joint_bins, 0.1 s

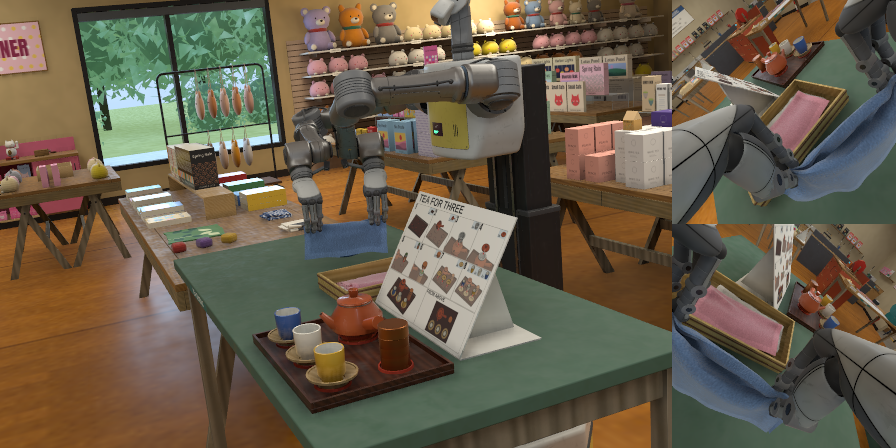R joints 62 53 -76 119 73 -45 -2, 547 -60 143, 0 -1 -100, 16 99 -1, 4, tips 15 29 134, 24 48 134, 6 50 135, -11 51 132. L joints 98 8 -102 103 -91 96 2, 380 -20 143, 0 0 -100, -35 -94 0, 3, tips 16 -35 134, 26 -52 135, 8 -55 138, -12 -52 132. Torso joints 790. Base. Camera 1191 1855 593, -34 -92 -21, -92 37 -11

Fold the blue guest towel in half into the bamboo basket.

131 123 127 125 136 127 117 0 128 128 128 128 128 128 128 128 128 128 128 128 126 128 129 127 132 128 136 0 128 128 128 128 128 128 128 128 128 128 128 128 128 128 128 128
